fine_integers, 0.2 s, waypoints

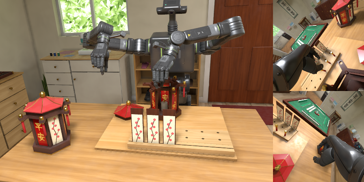R 510 -314 289, 6 0 -100, 100 1 6, 19, tips 15 23 124, 15 71 126, 7 43 74, -10 40 66, -22 39 60. L 563 -33 239, 7 -4 -100, -88 47 -8, 10, tips 15 -29 124, 15 -65 126, 7 -43 74, -10 -40 66, -21 -40 59. Base. Camera 1505 74 589, -91 -21 -37, -20 98 -6
50976,-31409,28897,21821,21952,649,1888,1485,2340,12420,1504,7120,12592,653,4337,7428,-971,4021,6574,-2156,3896,5957,56302,-3278,23880,-15957,26533,-1080,1034,1514,-2896,12437,1534,-6522,12567,669,-4338,7350,-1004,-4020,6590,-2145,-3970,5901,0,0,0

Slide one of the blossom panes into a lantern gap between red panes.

50996,-31432,28873,21817,21947,666,1856,1498,2336,12422,1441,7002,12555,648,4344,7444,-974,4036,6574,-2135,3896,5963,60588,-1700,23442,-18007,25015,-1058,998,1516,-2889,12439,1527,-6507,12562,665,-4345,7369,-1008,-4062,6569,-2078,-3923,5959,-7,6,-1
